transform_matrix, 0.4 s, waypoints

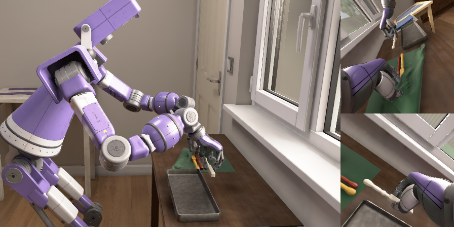R 572 -222 72, 0 0 -100, 100 -1 0, 12, tips 15 33 124, 23 61 125, 6 60 125, -10 44 55. L 557 51 34, 0 0 -100, -37 93 0, 16, tips 15 -32 124, 23 -62 125, 6 -63 125, -10 -41 62. Base. Camera 271 -1420 584, 12 96 -25, 99 -11 3
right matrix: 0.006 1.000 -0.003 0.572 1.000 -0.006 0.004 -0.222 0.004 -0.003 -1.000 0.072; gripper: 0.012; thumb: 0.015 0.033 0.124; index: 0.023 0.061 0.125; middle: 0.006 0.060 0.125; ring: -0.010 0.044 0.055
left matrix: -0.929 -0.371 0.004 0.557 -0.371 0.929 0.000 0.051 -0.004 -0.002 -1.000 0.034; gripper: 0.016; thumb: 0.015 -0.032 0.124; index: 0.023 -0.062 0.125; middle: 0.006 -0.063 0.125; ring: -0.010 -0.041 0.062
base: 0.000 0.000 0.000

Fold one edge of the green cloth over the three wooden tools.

right matrix: 0.006 1.000 -0.003 0.572 1.000 -0.006 0.004 -0.221 0.004 -0.003 -1.000 0.072; gripper: 0.000; thumb: 0.016 0.047 0.120; index: 0.022 0.054 0.123; middle: 0.006 0.054 0.123
left matrix: -0.929 -0.365 -0.055 0.557 -0.366 0.930 0.016 0.051 0.045 0.035 -0.998 0.032; gripper: 0.000; thumb: 0.017 -0.046 0.119; index: 0.022 -0.056 0.123; middle: 0.005 -0.056 0.122; ring: -0.010 -0.041 0.061
